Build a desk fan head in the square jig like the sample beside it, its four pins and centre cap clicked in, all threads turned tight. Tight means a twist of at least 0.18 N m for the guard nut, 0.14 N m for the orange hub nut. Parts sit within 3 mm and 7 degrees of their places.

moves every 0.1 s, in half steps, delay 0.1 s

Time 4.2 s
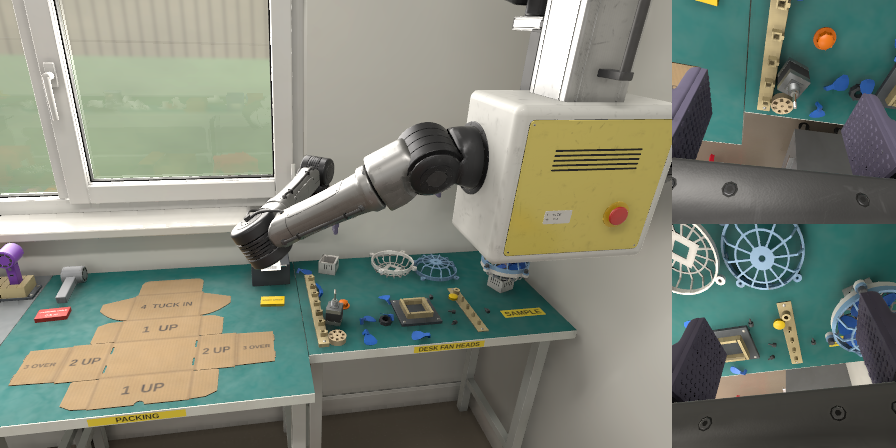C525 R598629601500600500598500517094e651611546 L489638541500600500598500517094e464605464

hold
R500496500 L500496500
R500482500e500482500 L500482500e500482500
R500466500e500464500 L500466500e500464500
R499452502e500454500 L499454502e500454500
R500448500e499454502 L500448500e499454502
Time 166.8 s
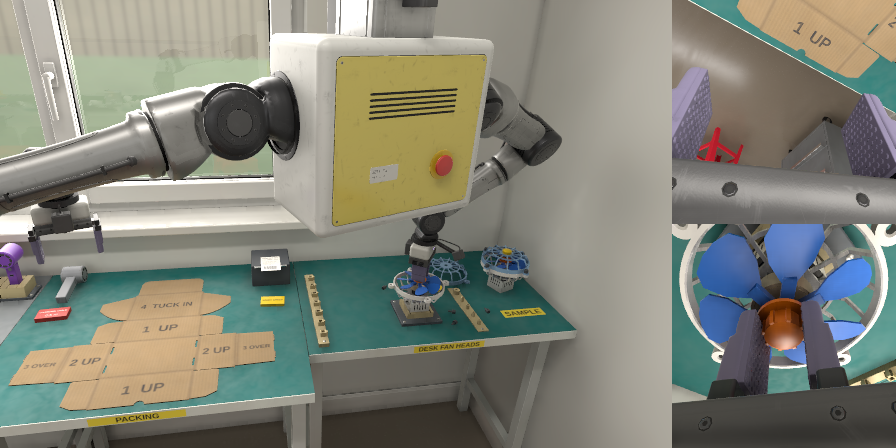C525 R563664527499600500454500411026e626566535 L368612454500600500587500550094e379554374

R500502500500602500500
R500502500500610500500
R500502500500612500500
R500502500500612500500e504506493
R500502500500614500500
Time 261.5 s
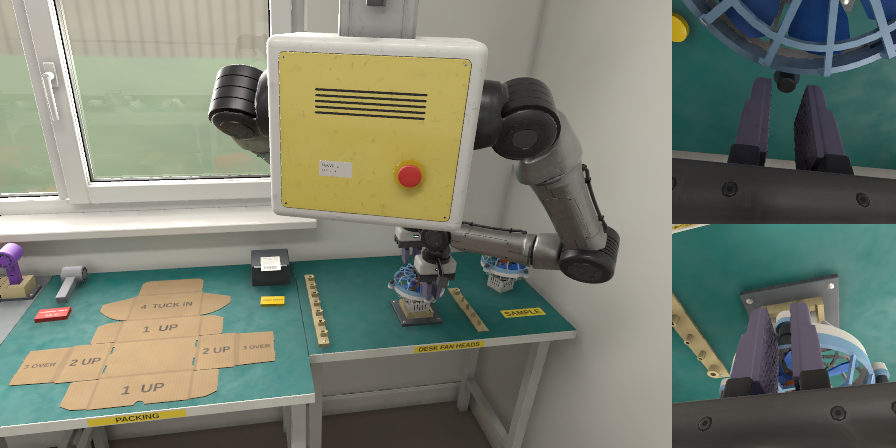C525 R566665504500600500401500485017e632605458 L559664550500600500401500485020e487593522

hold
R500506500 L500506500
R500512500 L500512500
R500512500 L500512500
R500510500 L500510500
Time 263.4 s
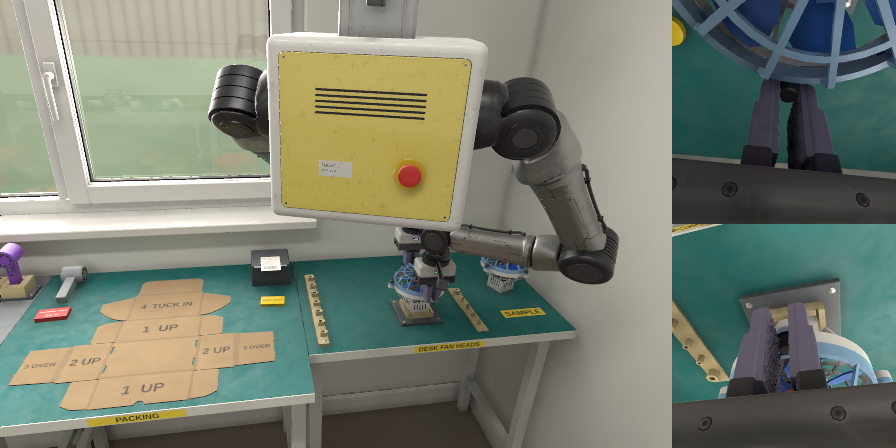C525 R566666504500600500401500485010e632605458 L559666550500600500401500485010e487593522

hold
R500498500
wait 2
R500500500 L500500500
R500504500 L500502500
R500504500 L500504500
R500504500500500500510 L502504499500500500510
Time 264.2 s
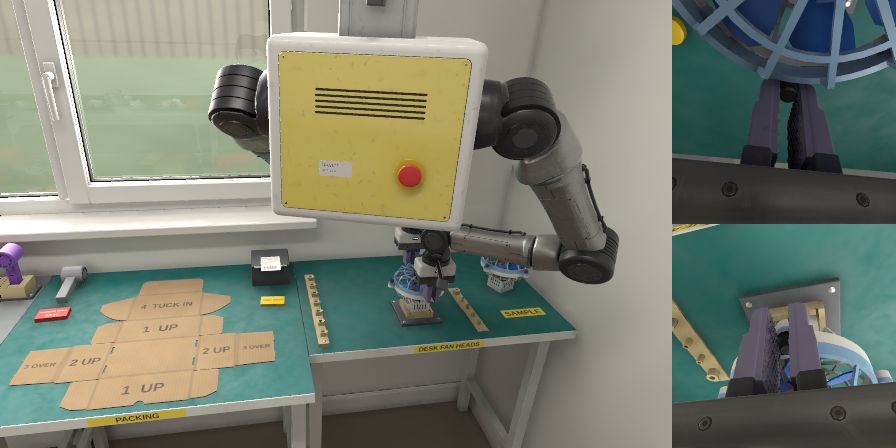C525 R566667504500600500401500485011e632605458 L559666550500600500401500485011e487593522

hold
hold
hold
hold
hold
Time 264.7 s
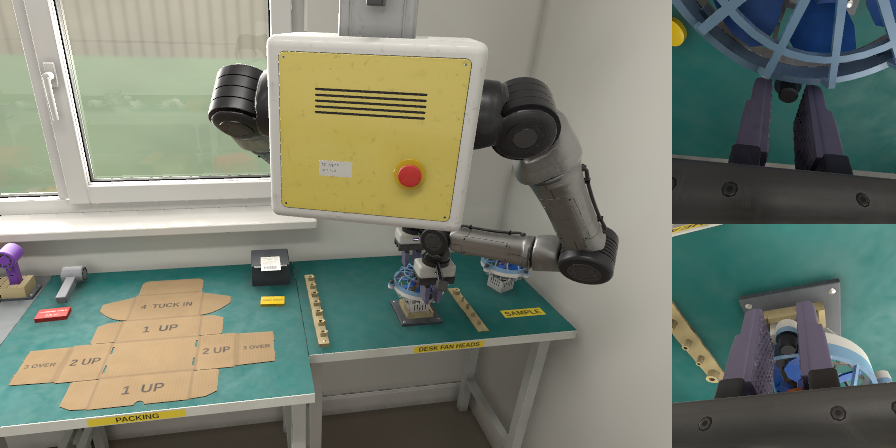C525 R566667504500600500401500485021e632606458 L559667550500600500401500485021e488593521

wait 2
R502476499e503498497 L498480501
R502454501500500500519 L494460500
R502446506 L472452498
R503450511500502500500 L446458493
R502464512500504500500 L415472488
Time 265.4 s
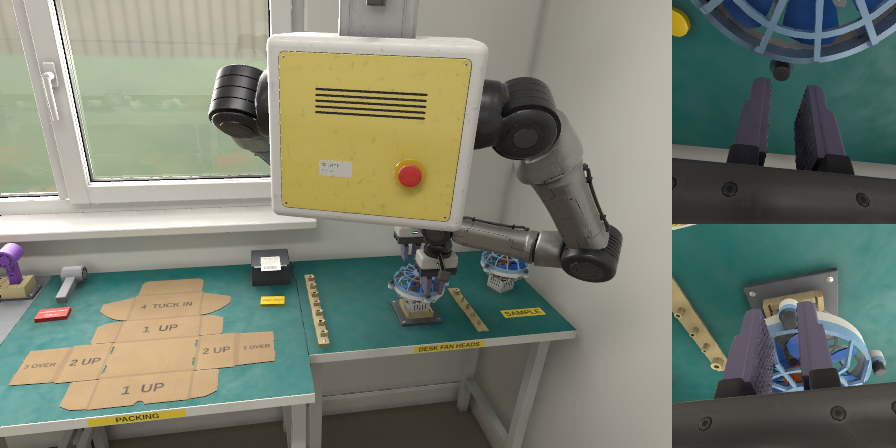C525 R567659505500600500401500485021e633604458 L557660550500600500401500485021e482592524

R505478517500504500500 L395486484
R515486543500510500500 L388492482e381498507
R528492573500516500500 L388492482
R538496599500520500500 L389490485
R542502611500524500500 L388492483
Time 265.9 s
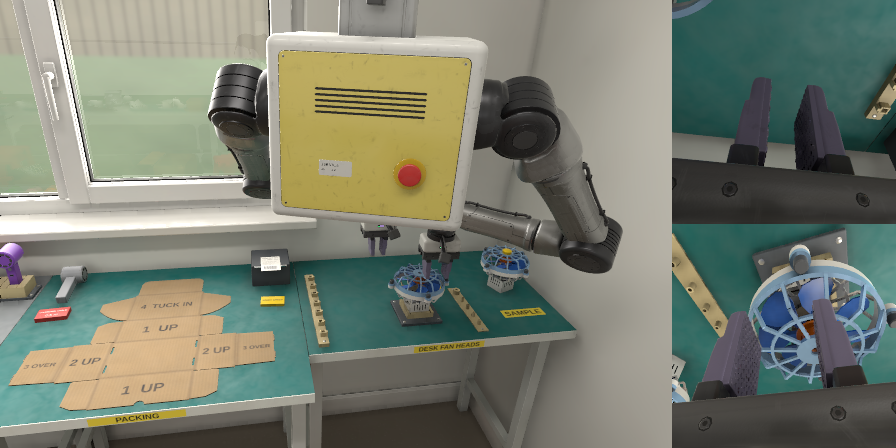C525 R570653515500600500400500493040e634601463 L530655546500600500401500485021e452592528

R542514611500526500500e475500547 L395492484
R541530609500524500500e466504546 L406494485
R538556599502522499500 L432496489
R534576586502518499500 L458496494
R529588569502514499500 L480498498
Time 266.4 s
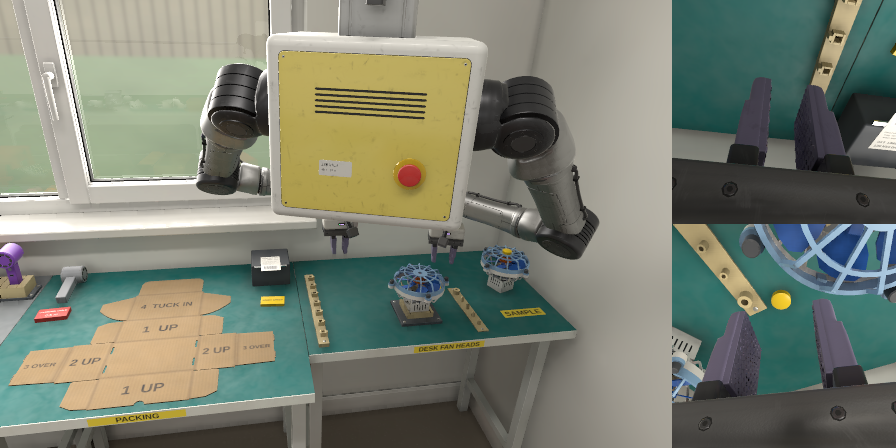C525 R581659544499600500401499515040e626601477 L504653542500600500401500485021e427589523

R521588556502512499500
R513572538501510498500
R509546522
R505522509
R502508501
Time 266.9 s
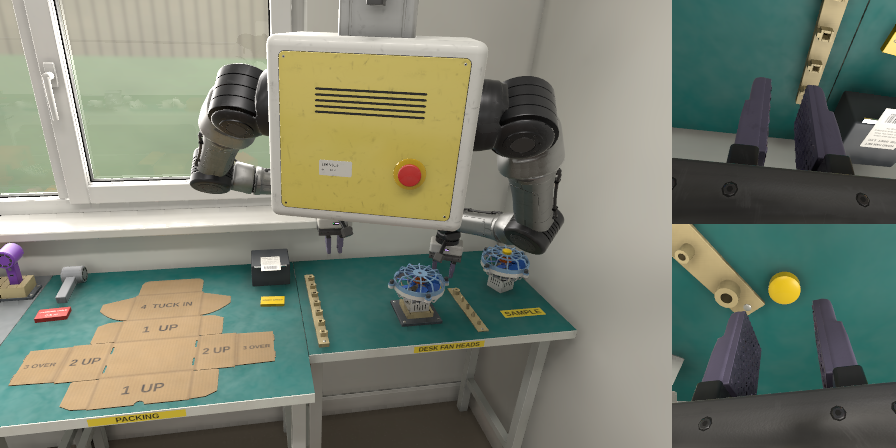C525 R587679558500600500403500525040e613603486 L502652542500600500401500485021e424588523

hold
hold
R500520500
R501538502500496500500
R498546501
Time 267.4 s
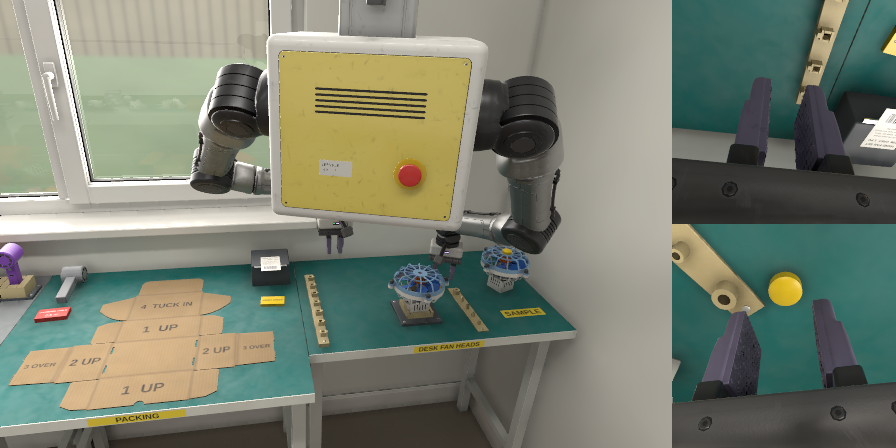C525 R587681558500600501403500525040e612604486 L502652542500600500401500485021e424588523

R498542501498496501500
R500536500
R501526502
R500514500
hold
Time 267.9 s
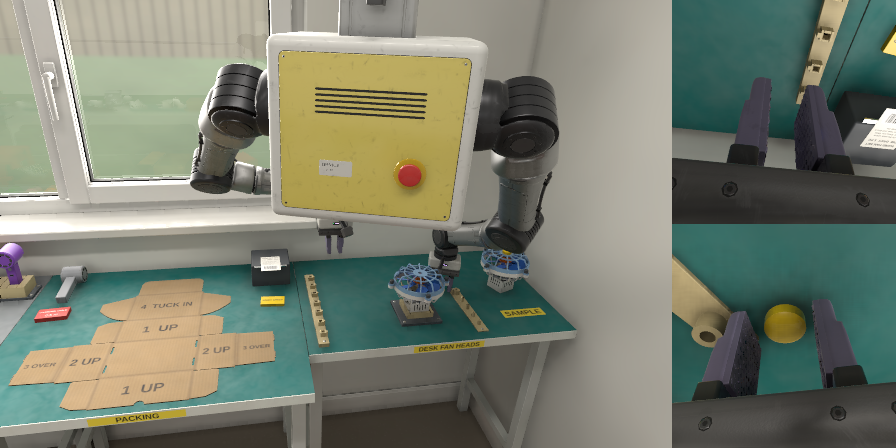C525 R587692558500600500402500522040e604605489 L502652542500600500401500485021e424588523

hold
R500500500500500500479
hold
hold
hold
hold
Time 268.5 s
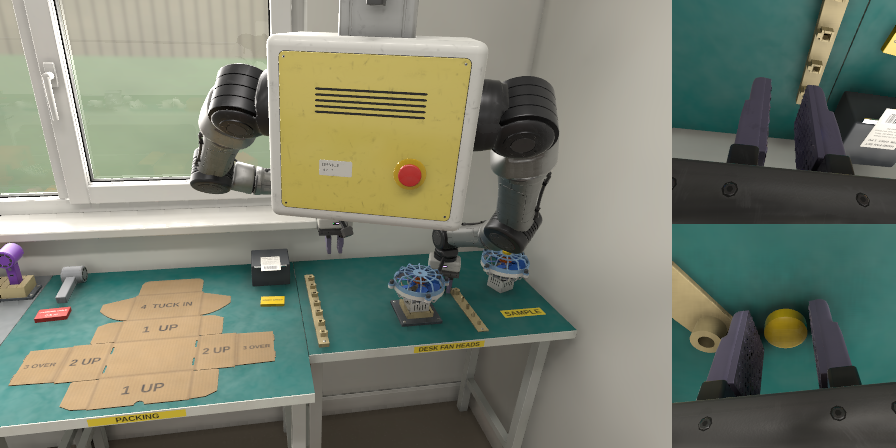C525 R587693558500600500403500522031e604605489 L502652542500600500401500485021e424588523

hold
hold
hold
R498480501500500500490
R498458499
R495436489500502500500
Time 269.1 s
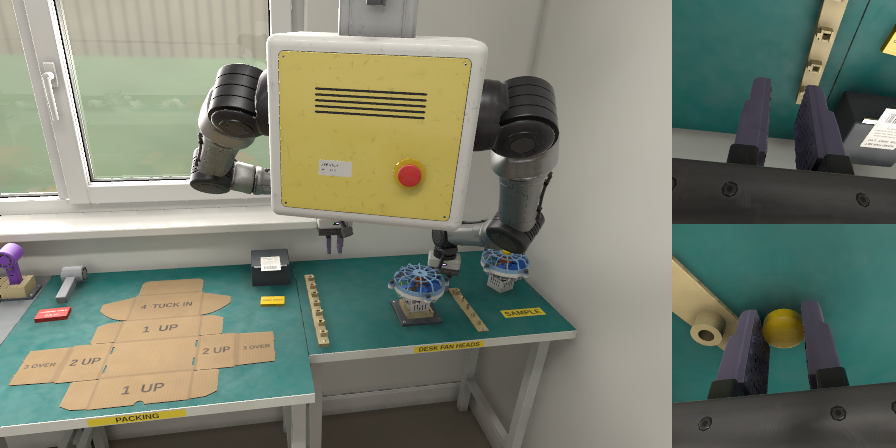C525 R586690558500600500402500522026e605605489 L502652542500600500401500485021e424588523

R485418479
R479404473500504500500
R476396470
R469402461498506501500 L500500500
R460416449498508501500
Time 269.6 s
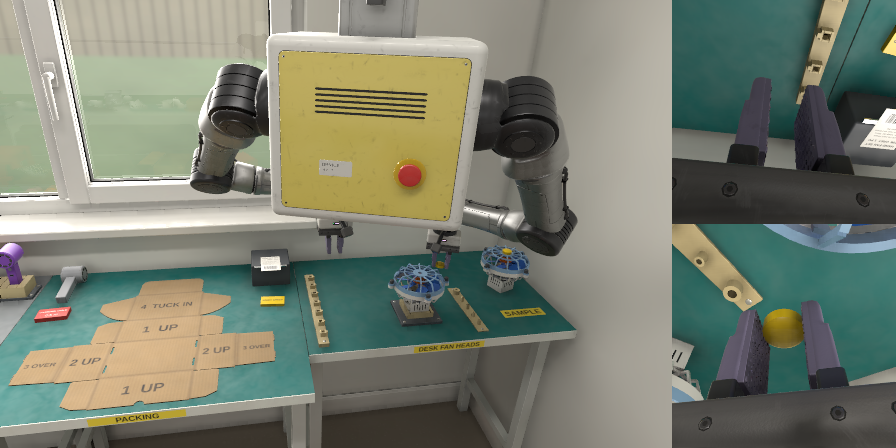C525 R582665552500600501403500525026e619602482 L502652542500600500401500485021e424588523

R446442431498510501500
R438468418498512501500
R436488419498512501500e490528461
R443498427501510502500
R460510451501506502500
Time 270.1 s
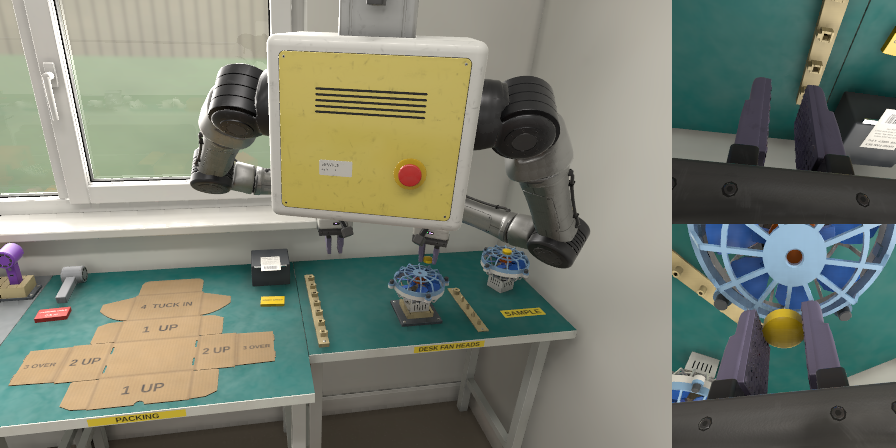C525 R567654532500600500406500534026e623605473 L502652542500600500401500485021e424588523

R480518475498504501500
R493514492
R498504499500500500500
hold
hold
R501506502499500498500
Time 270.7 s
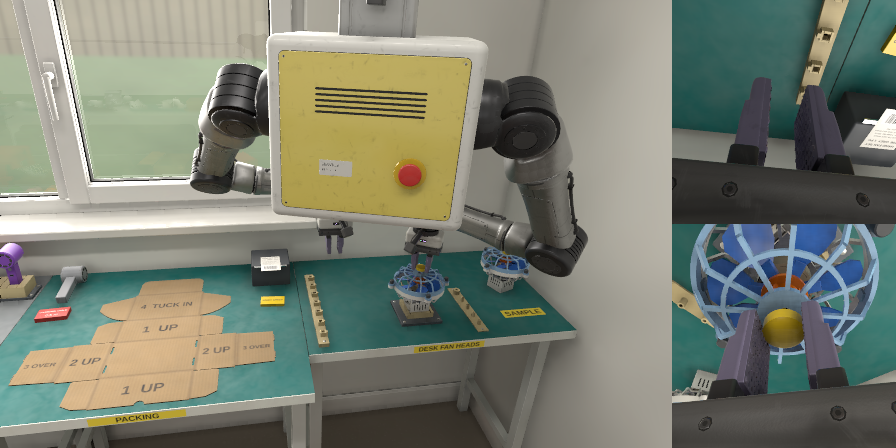C525 R563657527500600500407500537026e621608470 L502652542500600500401500485021e424588523

R501512502497500497500
R500514500
R500512500
hold
R500502500
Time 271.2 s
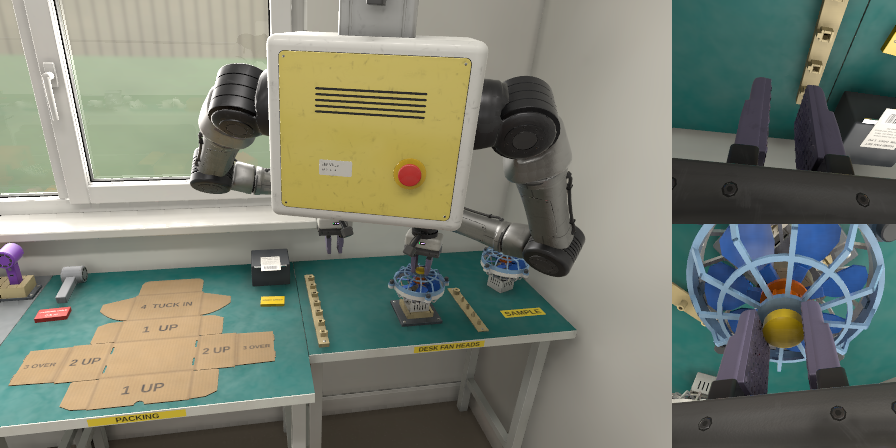C525 R563659527501600499407502537026e620609470 L502652542500600500401500485021e424588523

hold
hold
R500502500500500500510
R500502500500500500509
hold
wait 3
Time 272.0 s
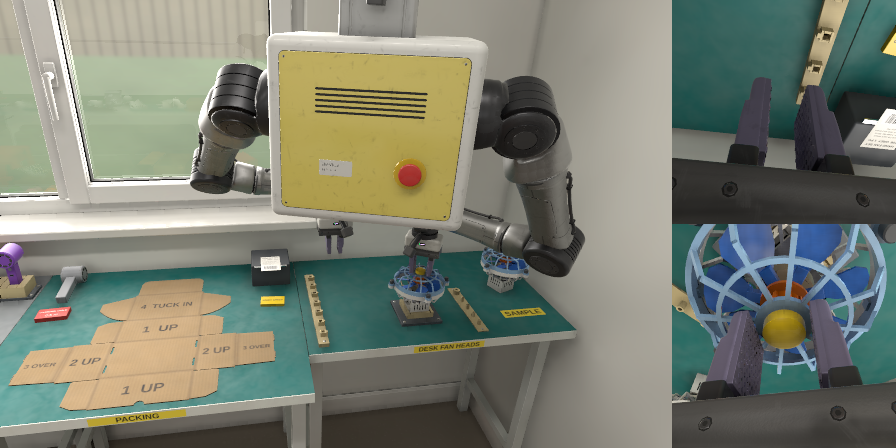C525 R563660527501600499407501537036e620609470 L502652542500600500401500485021e424588523

R500494500
R500484500502500501500
R500482500503500503478
hold
hold
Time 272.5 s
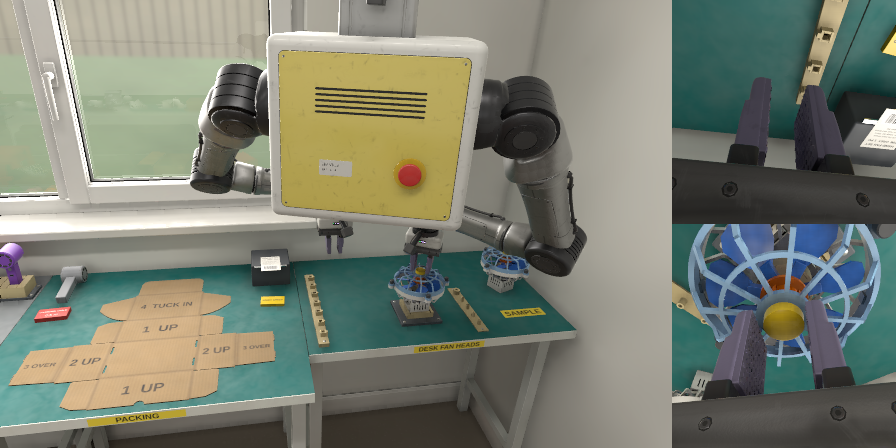C525 R563657527500600500407500537026e621608470 L502652542500600500401500485021e424588523

hold
R500504500
R500512500
R500516500
R500522500
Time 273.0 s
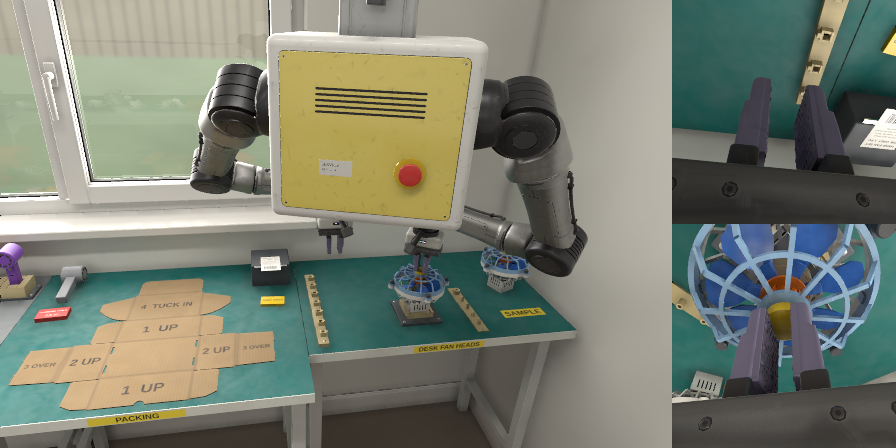C525 R563657527500600500407500537013e621608470 L502652542500600500401500485021e424588523

R499526498
hold
hold
R499516498
R499508498
R500502500
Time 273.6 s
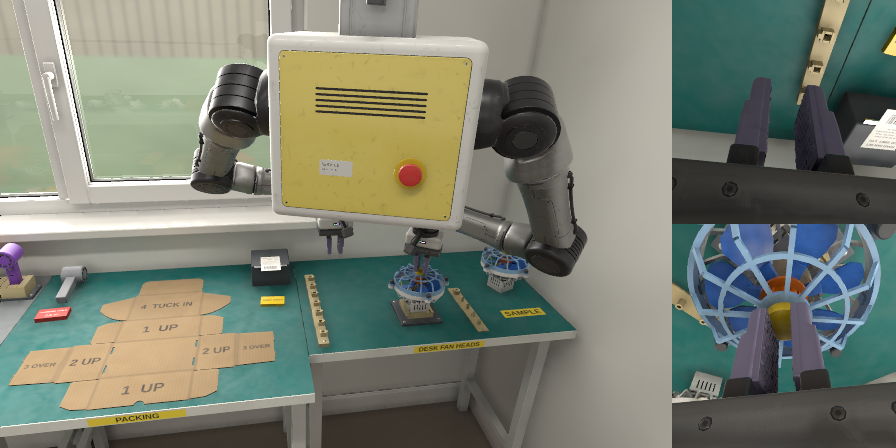C525 R563658527500600500407500536013e621608470 L502653542500600500401500485021e424588523

R500498500500500500522
R500496500
hold
hold
hold
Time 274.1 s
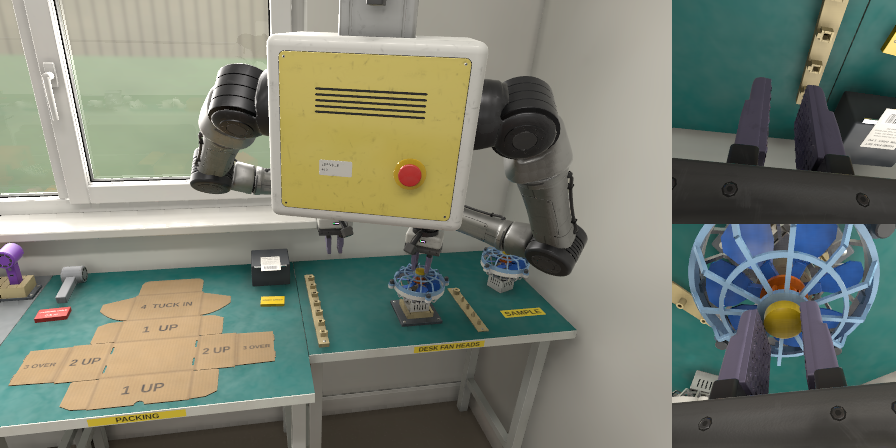C525 R563657527500600500407500536029e621608470 L502652542500600500401500485021e424588523

hold
R500502500
R500506500
R500512500
R500512500
R500510500
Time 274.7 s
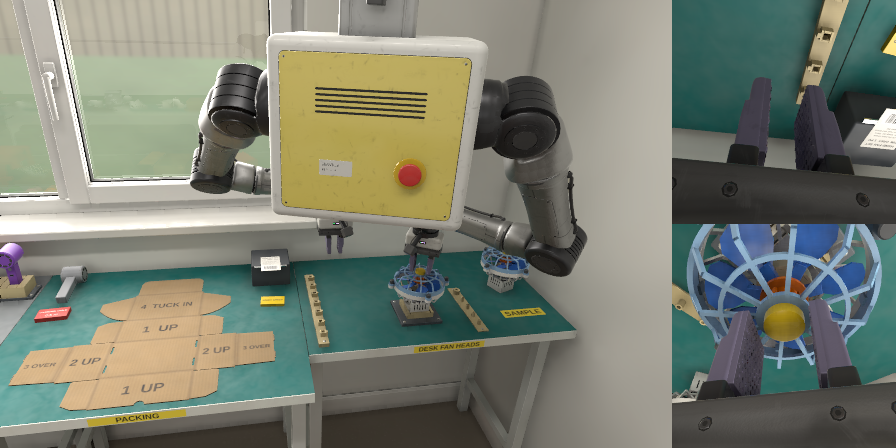C525 R563658527500600500407500536035e621608470 L502652542500600500401500485021e424588523

hold
hold
R500500500500500500483
hold
hold
hold
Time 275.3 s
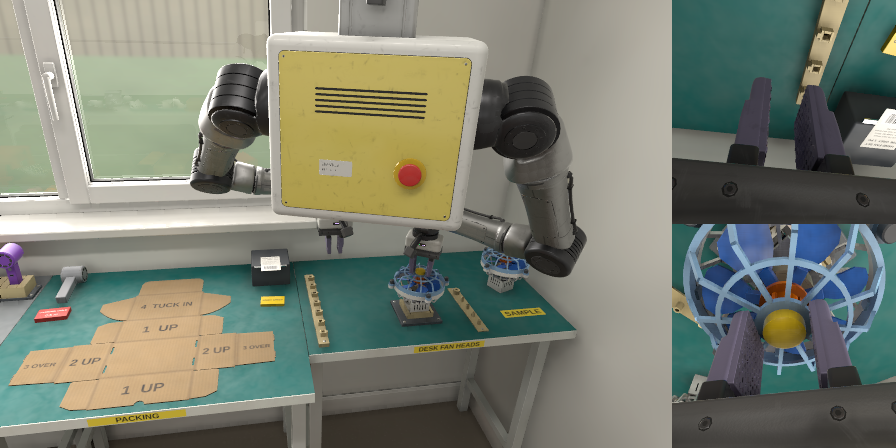C525 R563660527500600500407500536033e620609470 L502652542500600500401500485021e424588523

hold
R500500500
hold
R500498500
R500496500
R500494500
R500492500
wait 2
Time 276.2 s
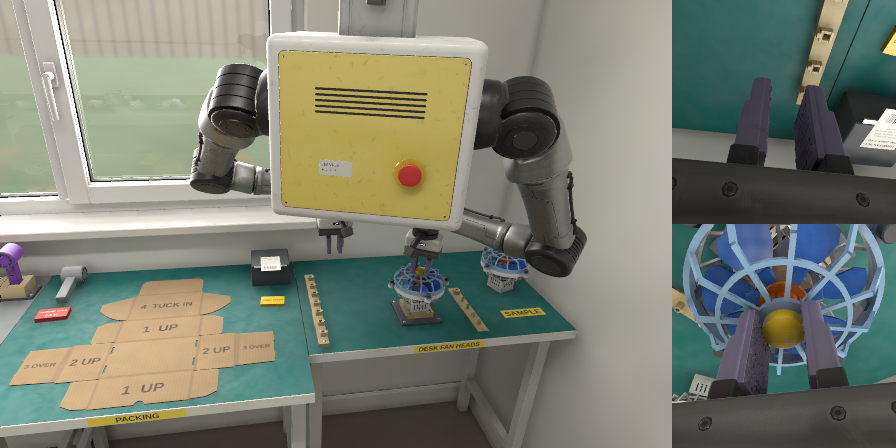C525 R563659527500600500407500536026e621609470 L502652542500600500401500485021e424588523

hold
R500498500
R500502500
hold
R500502500500500500510
R500500500500500500509
hold
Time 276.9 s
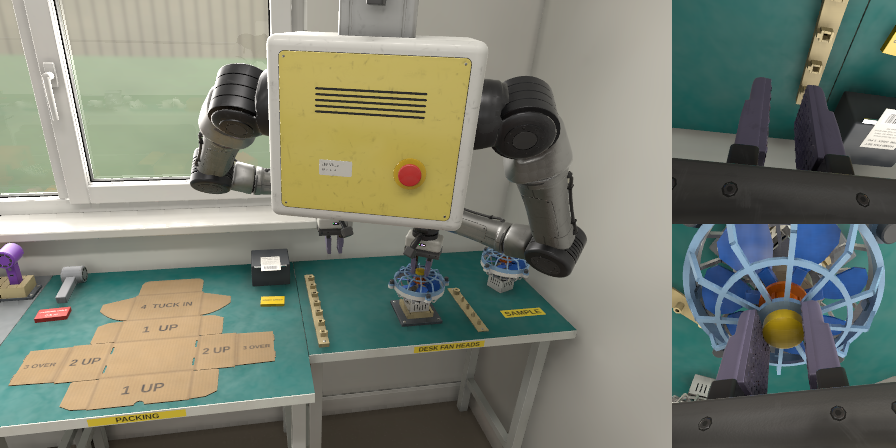C525 R563660527500600500407500536026e621609470 L502652542500600500401500485021e424588523

hold
hold
hold
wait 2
R504480501
R514458498500500500525
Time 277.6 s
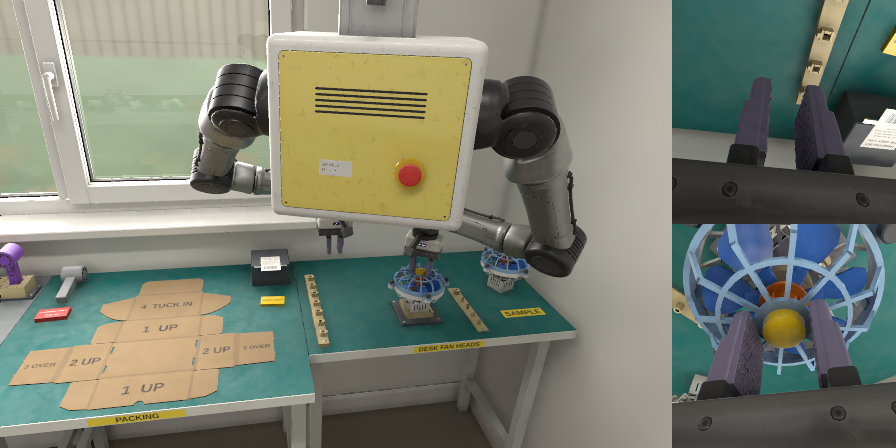C525 R563660527500600500407500536035e621609470 L502652542500600500401500485021e424588523

R540438494e537482491
R566430491
R578430487
R574436488
R556452491
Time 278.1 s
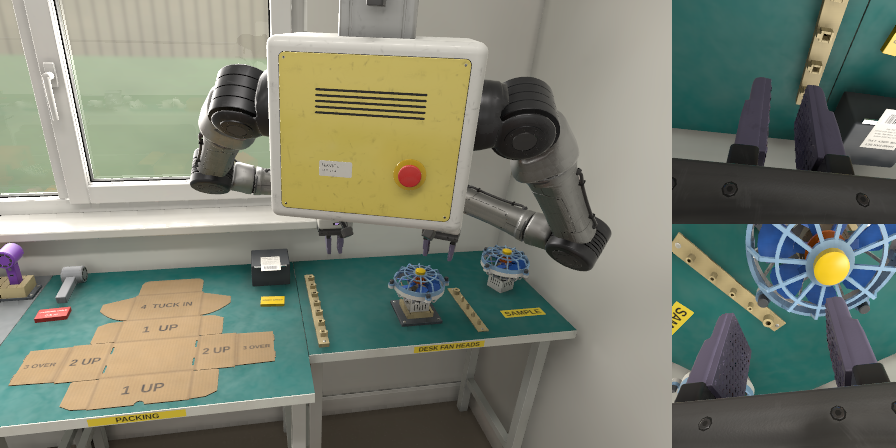C525 R575644525500600500407500536059e632602467 L502652542500600500401500485021e424588523

R534470494
R514486498
hold
R500500500
hold
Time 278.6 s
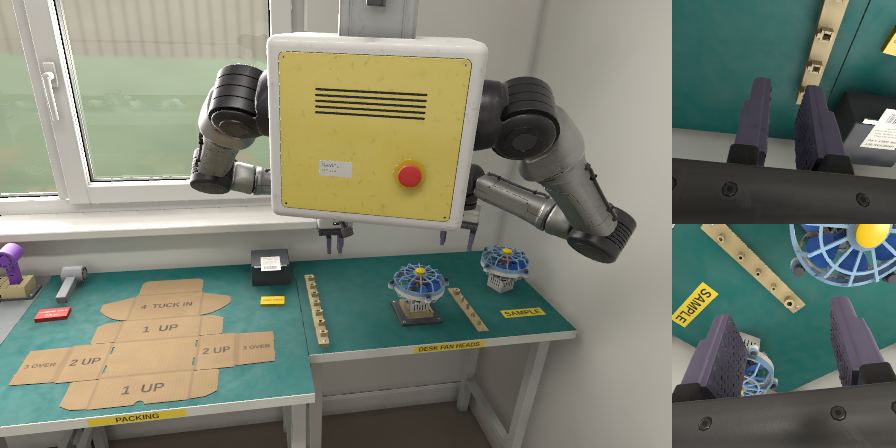C525 R584636524500600500407500536060e639596464 L502652542500600500401500485021e424588523

hold
hold
hold
hold
hold
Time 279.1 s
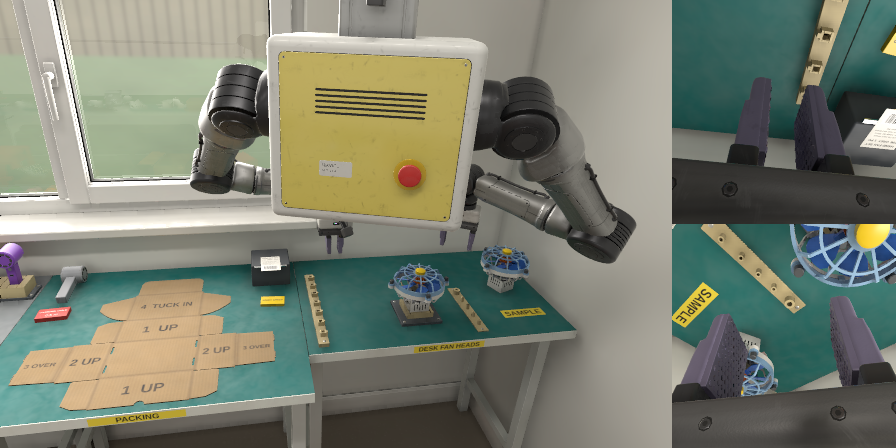C525 R584636524500600500407500536060e639597464 L502652542500600500401500485021e424588523

hold
hold
hold
hold
hold
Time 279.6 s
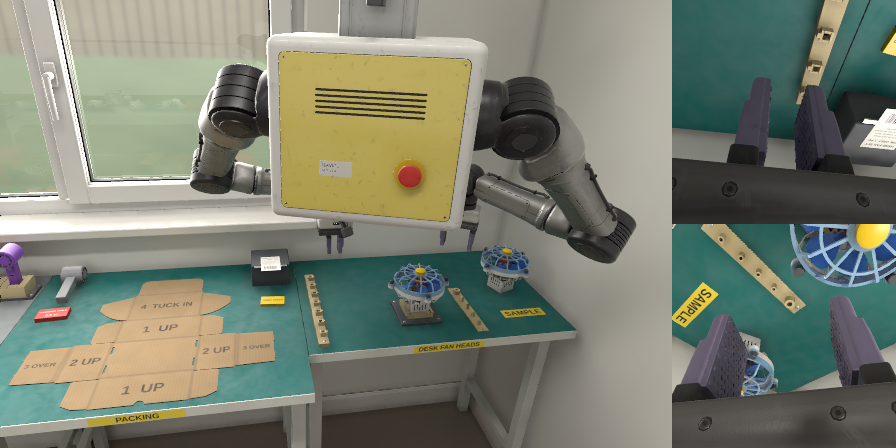C525 R584636524500600500407500536060e639597464 L502652542500600500401500485021e424588523

done
